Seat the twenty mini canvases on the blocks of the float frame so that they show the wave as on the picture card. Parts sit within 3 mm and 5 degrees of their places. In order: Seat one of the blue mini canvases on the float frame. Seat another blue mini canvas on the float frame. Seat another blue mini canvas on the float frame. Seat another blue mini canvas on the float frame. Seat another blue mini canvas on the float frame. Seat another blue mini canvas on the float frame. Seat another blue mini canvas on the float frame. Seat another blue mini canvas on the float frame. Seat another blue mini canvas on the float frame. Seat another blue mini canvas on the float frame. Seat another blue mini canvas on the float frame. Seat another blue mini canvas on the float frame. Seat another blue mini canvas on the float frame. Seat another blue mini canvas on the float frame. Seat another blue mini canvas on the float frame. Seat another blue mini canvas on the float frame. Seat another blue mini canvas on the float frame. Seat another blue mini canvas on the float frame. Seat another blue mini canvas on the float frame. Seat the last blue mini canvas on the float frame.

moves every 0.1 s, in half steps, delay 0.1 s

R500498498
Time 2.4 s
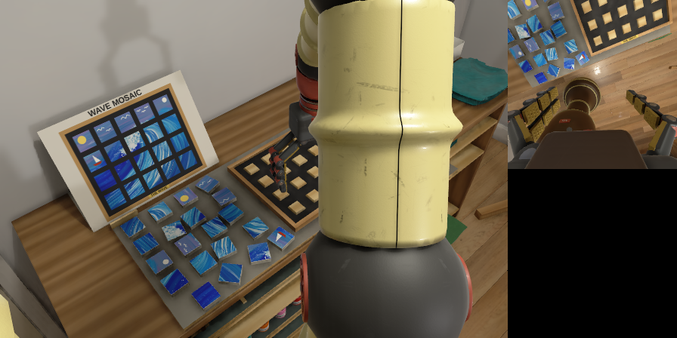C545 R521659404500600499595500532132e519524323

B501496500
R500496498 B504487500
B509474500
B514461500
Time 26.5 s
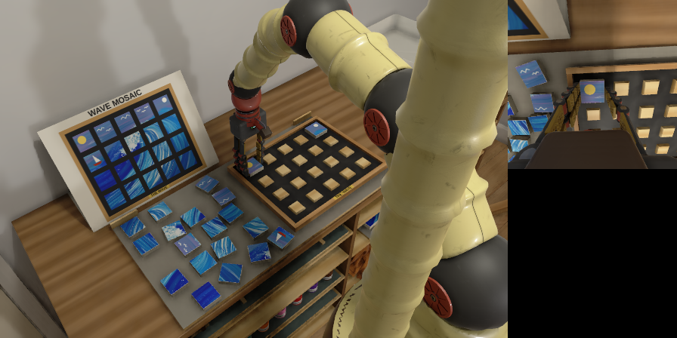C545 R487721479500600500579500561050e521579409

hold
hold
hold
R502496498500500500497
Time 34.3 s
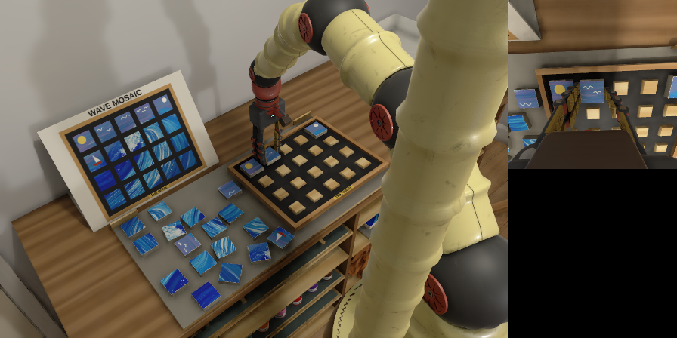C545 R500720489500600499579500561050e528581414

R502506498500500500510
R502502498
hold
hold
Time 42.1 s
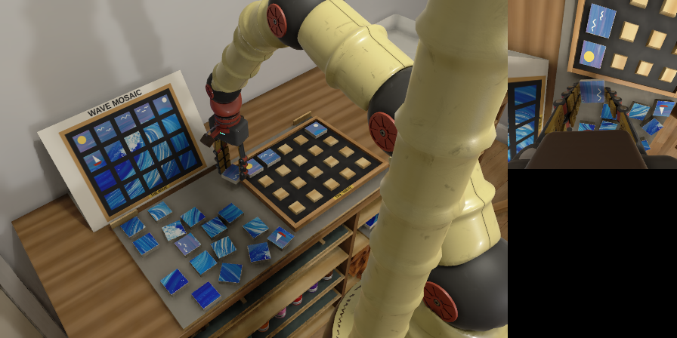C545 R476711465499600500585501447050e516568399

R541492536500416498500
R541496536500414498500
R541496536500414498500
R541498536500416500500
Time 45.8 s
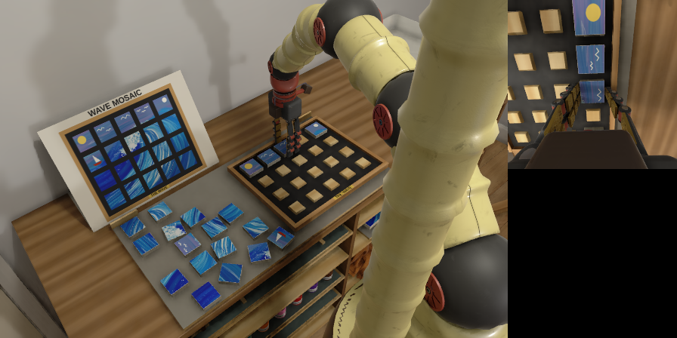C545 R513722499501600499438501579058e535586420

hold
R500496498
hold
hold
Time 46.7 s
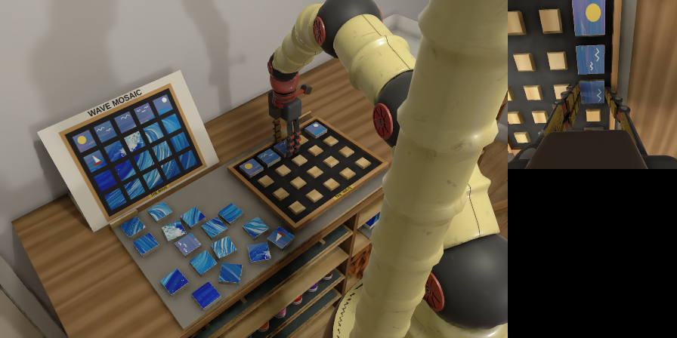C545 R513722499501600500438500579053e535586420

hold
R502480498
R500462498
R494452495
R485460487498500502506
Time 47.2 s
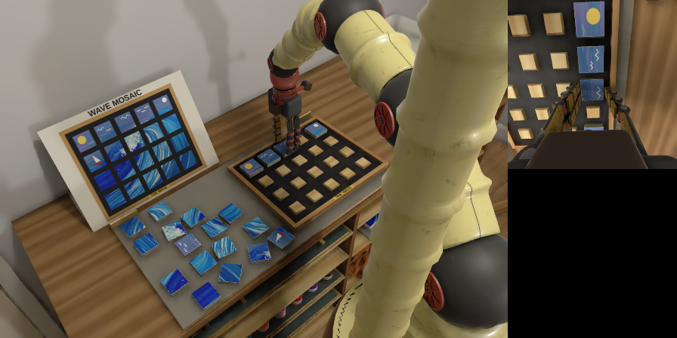C545 R513717499501600500438500579053e535583419

R462468472
R438472456500500500500
R409478439
R394482428
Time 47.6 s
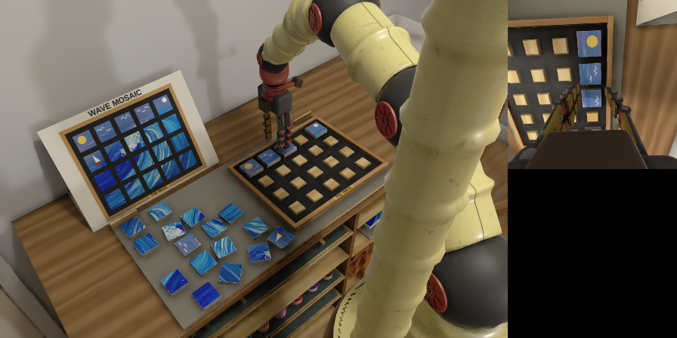C545 R503712493500600500438500579057e532578415

R385490423
R385496423
R387498423
R389498423498502502500
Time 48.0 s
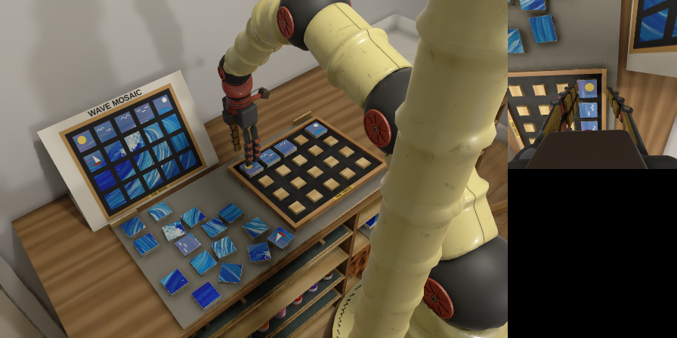C545 R480710478501600501438500579059e519574407

R387496423
R387496423
R387496421
R387498421
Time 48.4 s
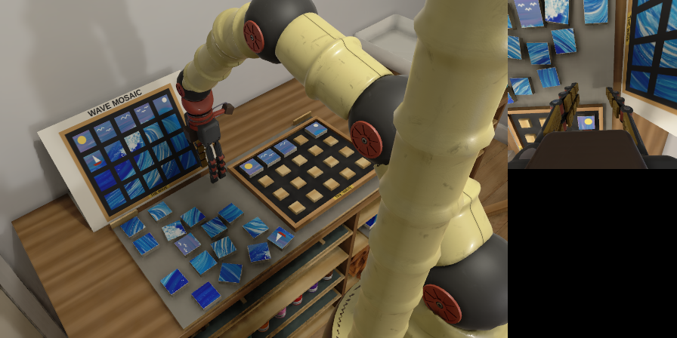C545 R456711463501600500439501579059e507574399

R387502423
R390510428
R405520437
R424524449
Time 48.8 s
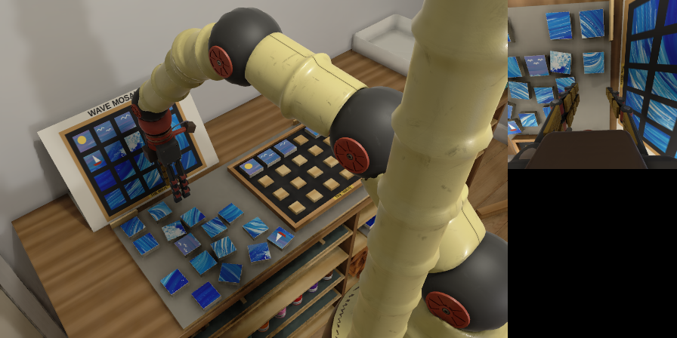C545 R433712448502600500439501579059e494577391

R453522466
R478514482
R494506495
hold
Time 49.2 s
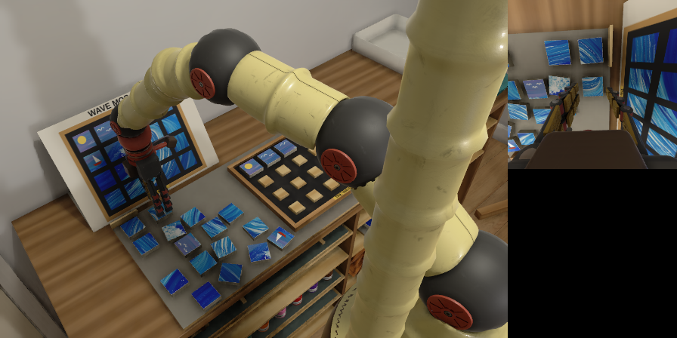C545 R424717442501600500439501579059e487583388

hold
hold
R502506498
R504518498
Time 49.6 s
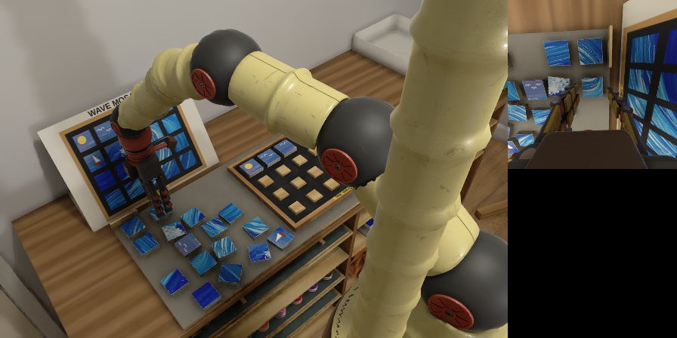C545 R423717442501600500439501579059e487583388

R504528498
R502526498
R502520498
R502514498
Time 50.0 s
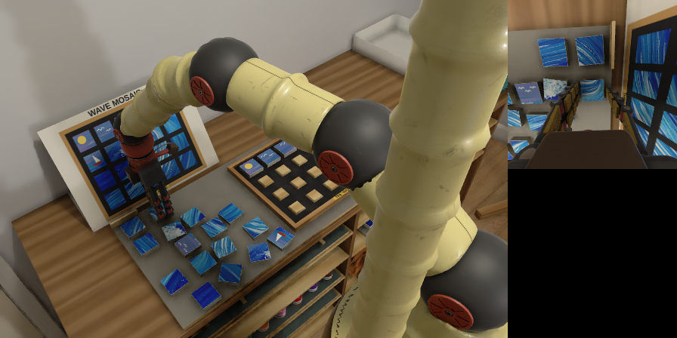C545 R424723442501600499439501579059e486587388

hold
hold
hold
R504496498500500500488
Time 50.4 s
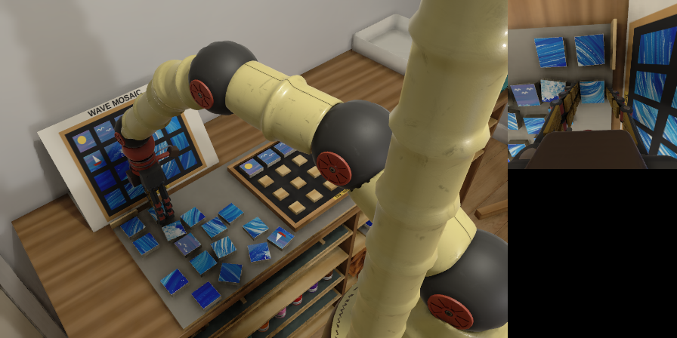C545 R424725442501600499439501579059e486588389

hold
hold
hold
hold
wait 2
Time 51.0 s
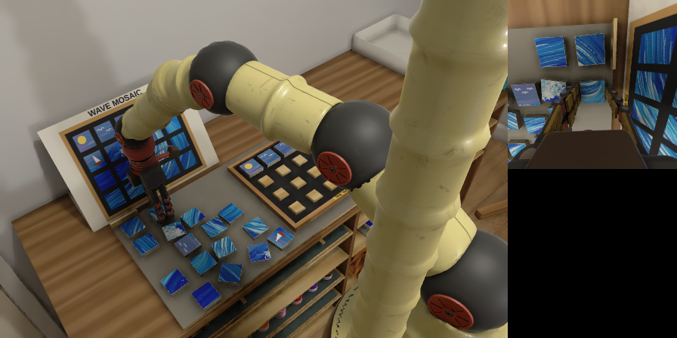C545 R424725442501600499439501579051e486588389

hold
R502496498500500500495
hold
hold
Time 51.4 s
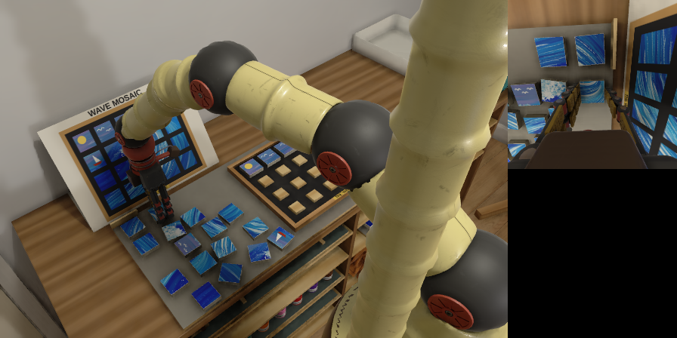C545 R424725442501600499439501579050e486588389

R502478498
R502460498
R508446503
R520448506
R543452518
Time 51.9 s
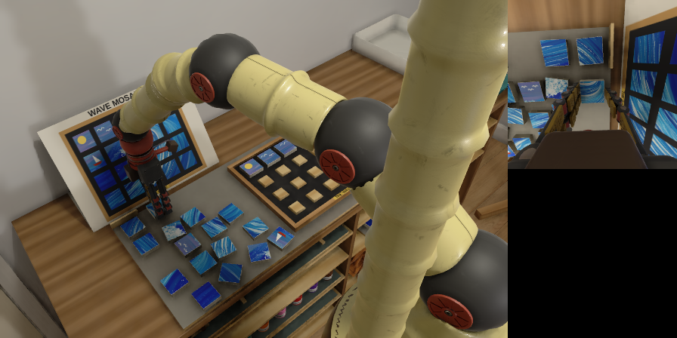C545 R424719442501600500439501579050e487584388

R567460530
R594470545
R608478552
R615488555
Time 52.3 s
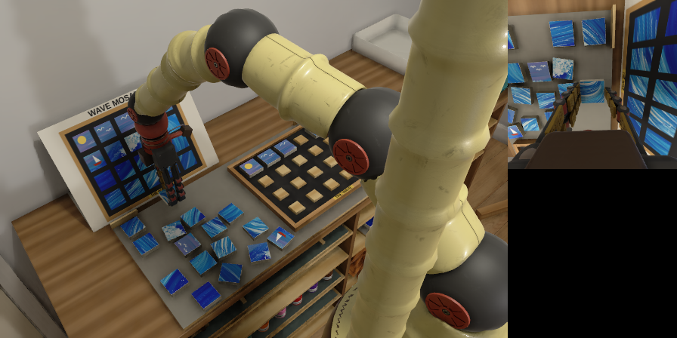C545 R439711450500600500439501579050e498574392

R617494555
R617498555
R617494557
R619496555
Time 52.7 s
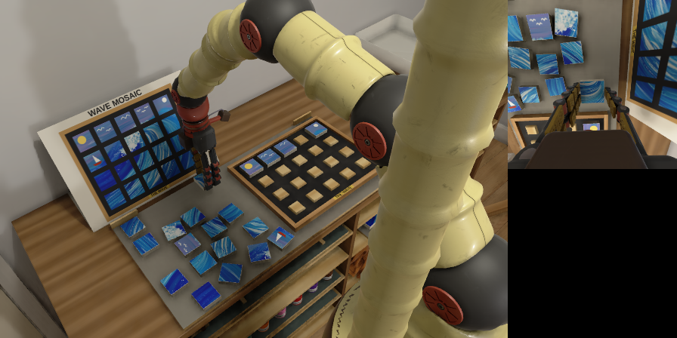C545 R462711461500600499439501579050e510570398

R617496555
R617498555
R617496557
R617494557
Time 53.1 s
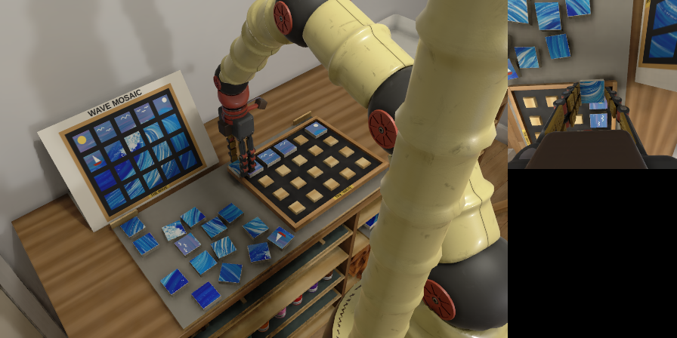C545 R486711472500600499439501579050e523569404

R617496555
R617496555
R617496555
R615500555
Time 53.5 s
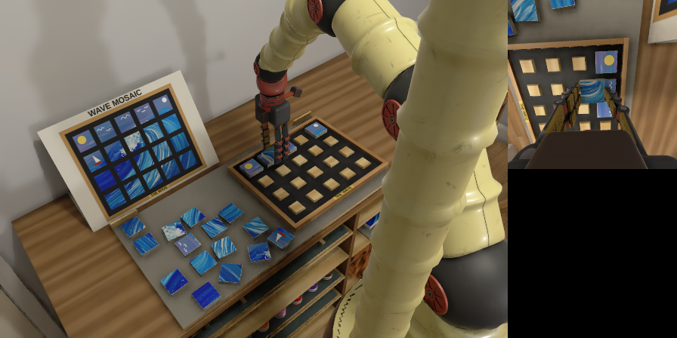C545 R506711482500600499439501579050e532570409

R614506553
R600512545
R581514538
R550514523
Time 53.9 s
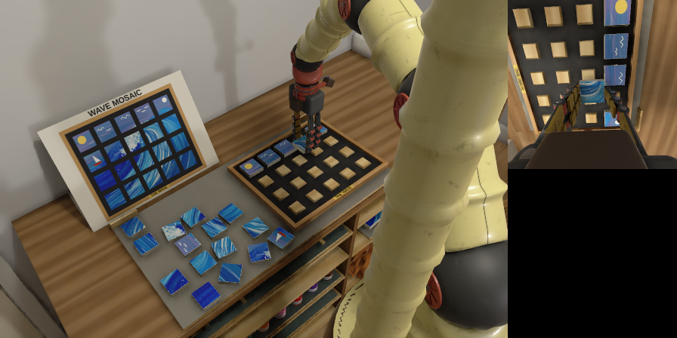C545 R531713494500600499439501579050e546575416

R525510510
hold
hold
hold
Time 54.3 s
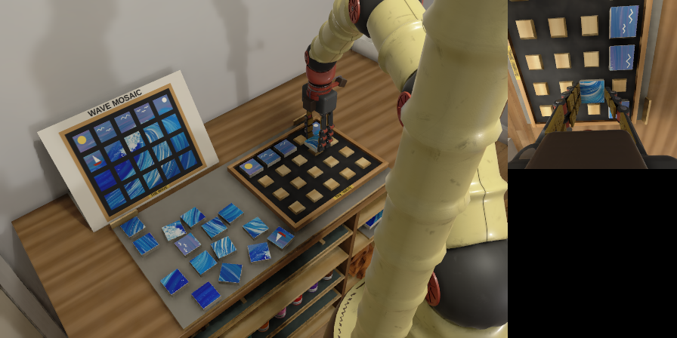C545 R536715496500600499439501579050e548576417

R500496500
R502498500
R500504500
R500512498
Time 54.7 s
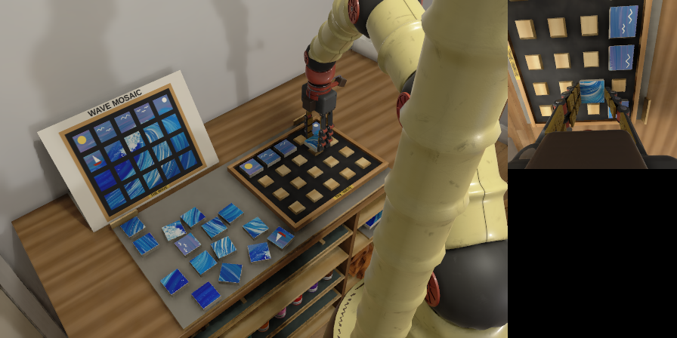C545 R536715496501600499439501579050e548576417

R500518498
R500520498
R500518498
R500514496
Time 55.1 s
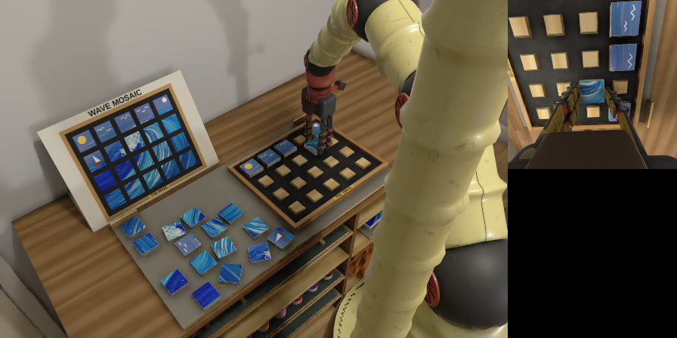C545 R536719497501600499439501579050e548579419

R500510496
R500506496502500500510
R500502498
R500498498500500500500
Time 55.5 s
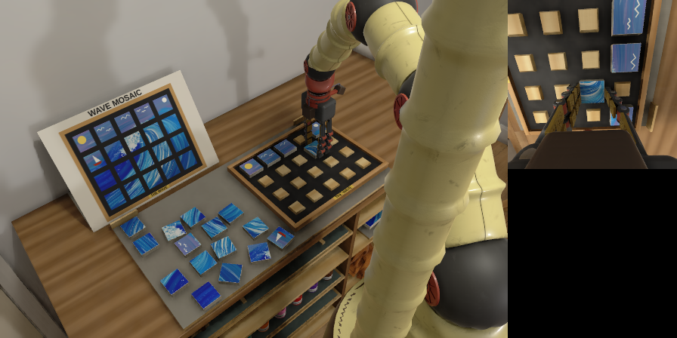C545 R536721496501600500439501579050e548581419

hold
R500498498500500500503
hold
R502496498500500500492
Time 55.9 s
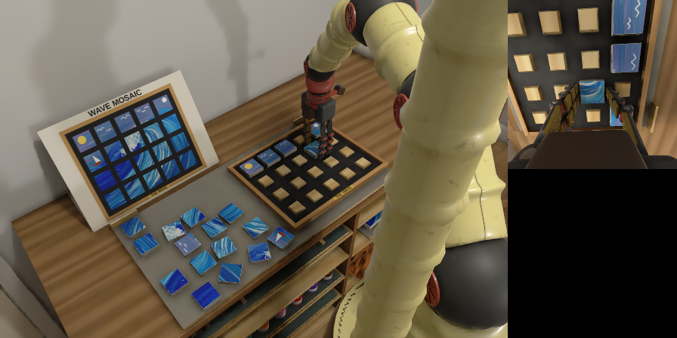C545 R536722497501600500439501579061e548581419

hold
hold
hold
hold
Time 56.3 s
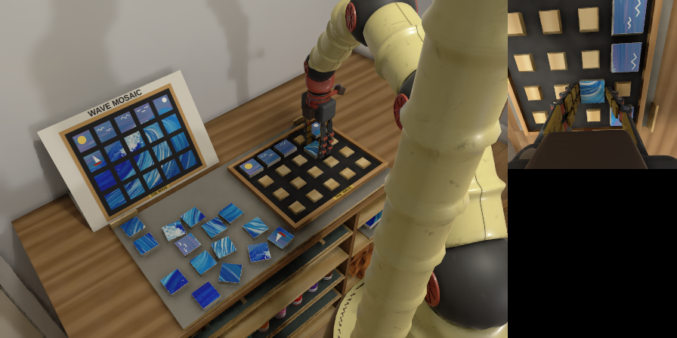C545 R536722497501600499439501579053e548581419

hold
R500478498
R498462496
R495454493502502500500
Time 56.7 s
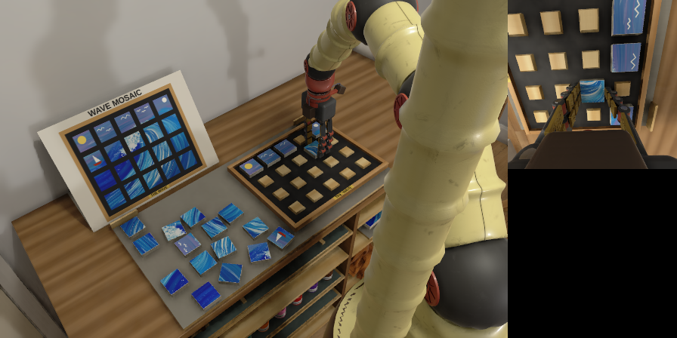C545 R536720497501600500439501579053e548580419

R488460483500506500506
R465466465500518500500
R441472446500528500500
R417480422500540500500
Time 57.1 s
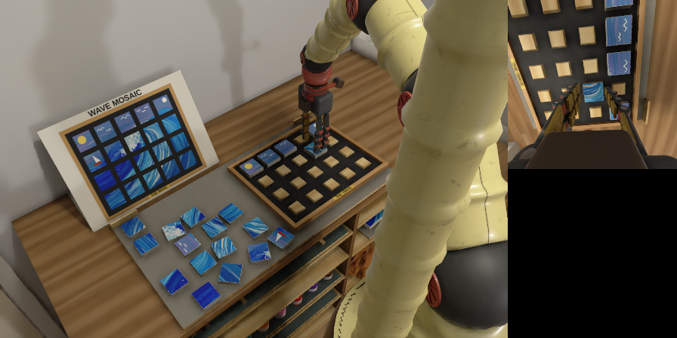C545 R531713492500600500446500584053e546573415

R406484409500546500500
R399490402498550500500
R397494402498552502500
R397498402498552502500
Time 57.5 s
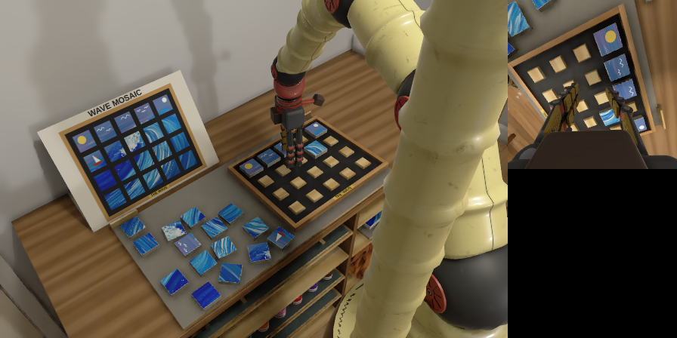C545 R512710474501600500476500597059e536565406

R399498400500552502500
R399498402500552502500
R397496402498552502500
R397496402498552502500
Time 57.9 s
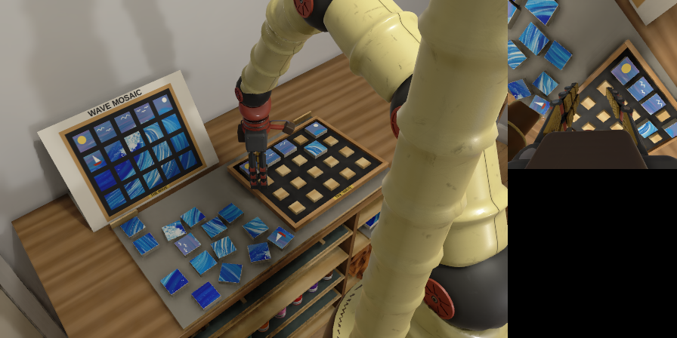C545 R488710453501600500517500599059e522560394

R399498402498550502500
R399500400498550502500
R397498402500552504500
R399502402500552504500
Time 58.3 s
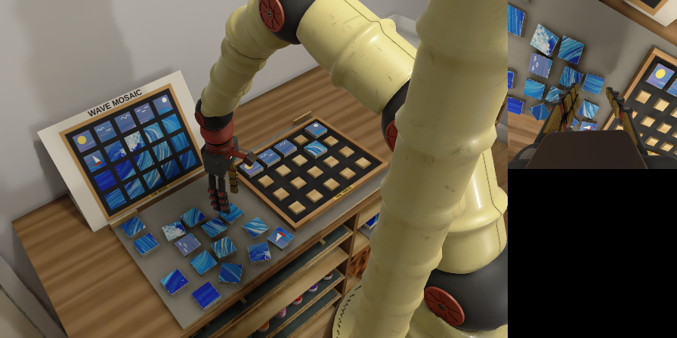C545 R467711433501600500551499586059e510559383

R402510405498550502500
R415520418498544502500
R430526433498534502500
R456522458498522504500
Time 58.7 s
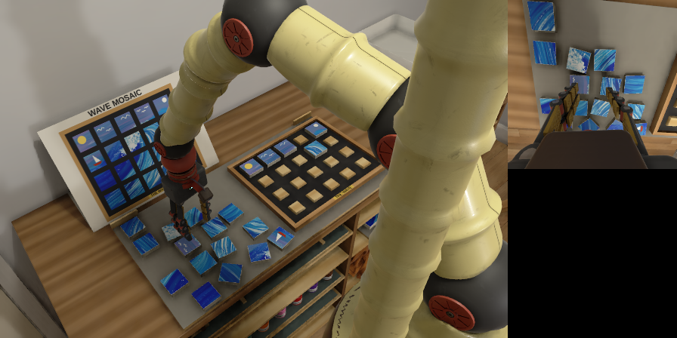C545 R451714418501600500573499568059e501560376

R478516478498512502500
R495506493
R500500498500500502500
hold
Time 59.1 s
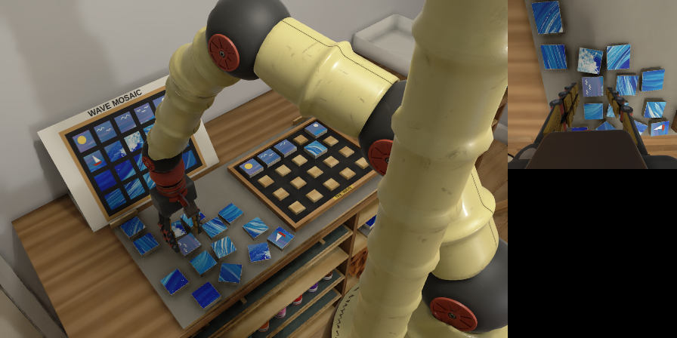C545 R446717414501600499578500562059e496564374

hold
R502498498
R502504498
R502514500
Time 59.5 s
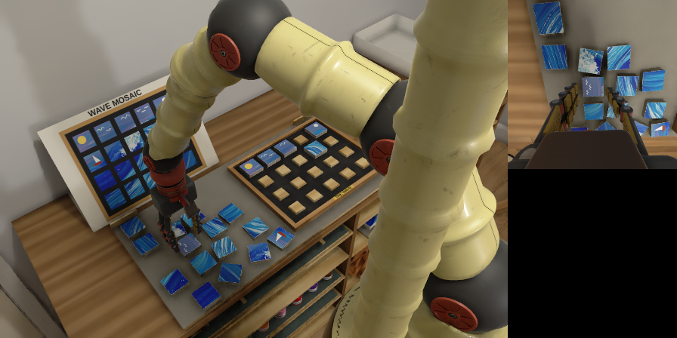C545 R446717414500600499578500563059e496564374

R504522500
R504526500
R502522498
R502518498
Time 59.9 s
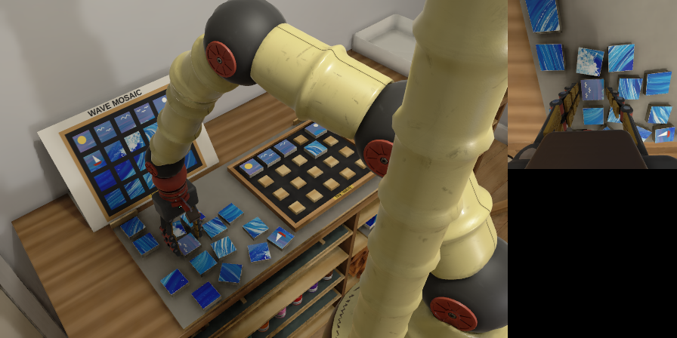C545 R446722414500600499578500563059e495567376

R502510498
hold
hold
R502496498500502500488
R502496498
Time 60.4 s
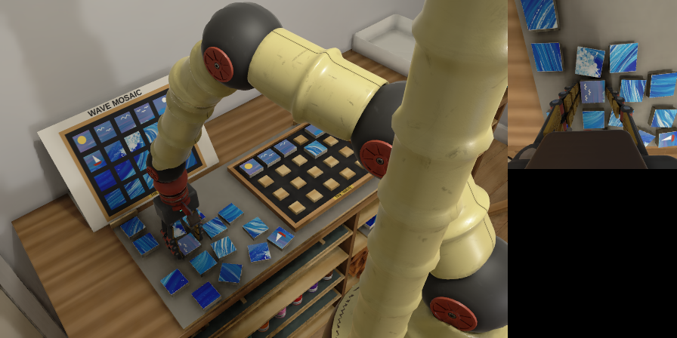C545 R446725414500600499578500562059e494569376

hold
hold
hold
hold
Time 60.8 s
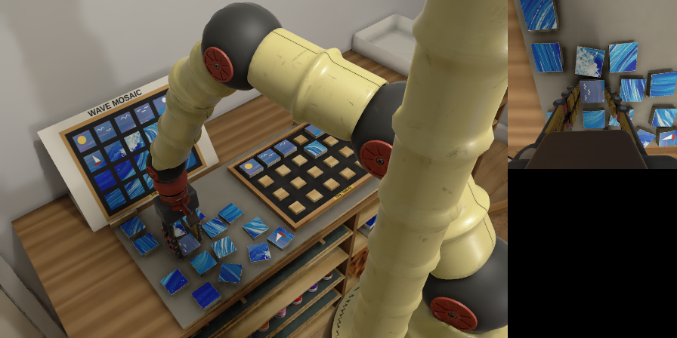C545 R446725414500600499579500562050e494569376

hold
R502496498500500500495
hold
Re491500507
hold
R504496500
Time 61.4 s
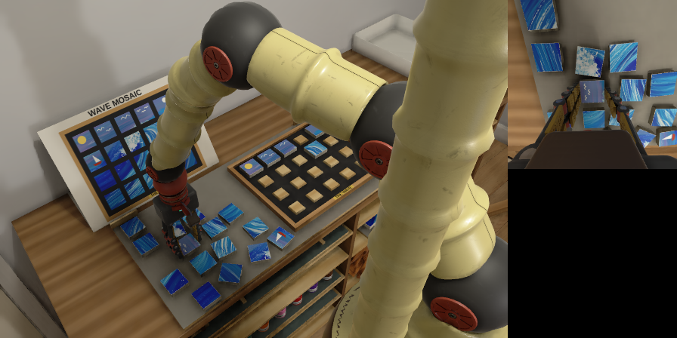C545 R446725414500600499579500562050e494569377

hold
hold
hold
R502480498
R502462498
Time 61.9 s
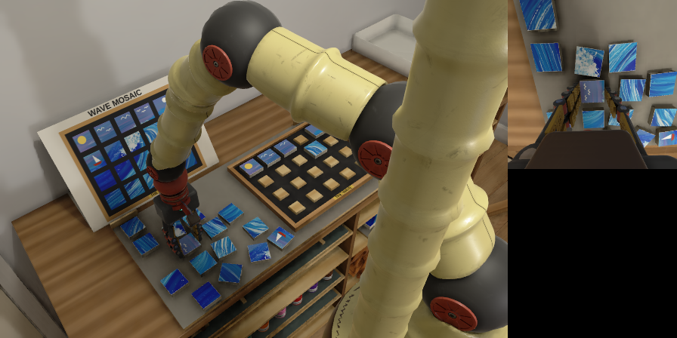C545 R446725414500600499579500562050e494569377

R506448505500502502500
R513448511500506500500
R531454533500516500500
R547460555500526500500
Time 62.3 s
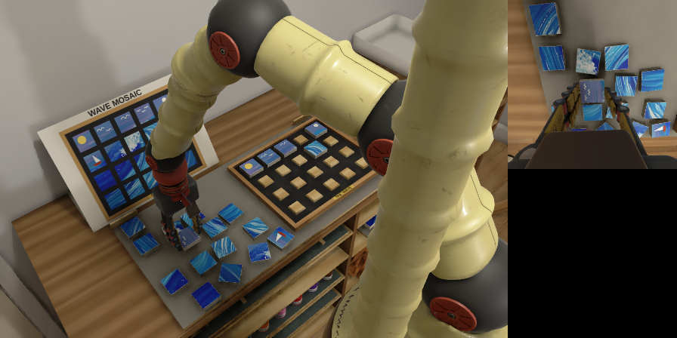C545 R447717415500600499580501560050e497563375

R567472577500536500500
R576480591500542500500
R583488598500546498500
R583494598500548498500
